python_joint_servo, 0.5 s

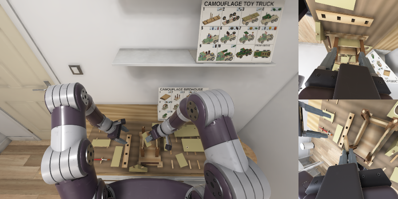R joints -14 12 35 112 78 33 -90, 365 10 216, 5 56 -83, 55 -71 -44, 8. L joints 14 28 18 117 59 35 19, 395 159 188, 8 -49 -87, 100 0 9, 69. Torso joints 783. Base. Camera 25 2 864, 73 1 -69, 2 -100 0
right.servo_j([-0.249, 0.212, 0.616, 1.956, 1.360, 0.569, -1.577])
right.gripper.move(0.008)
left.servo_j([0.248, 0.490, 0.314, 2.040, 1.038, 0.614, 0.338])
left.gripper.move(0.069)
torso.move(0.783)
base.move(0.000, 0.000, 0.000)

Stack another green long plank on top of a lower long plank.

right.servo_j([-0.483, 0.346, 0.316, 2.065, 0.474, 0.350, -1.226])
right.gripper.move(0.000)
left.servo_j([0.412, 0.739, 0.220, 1.859, 0.537, 0.425, 0.646])
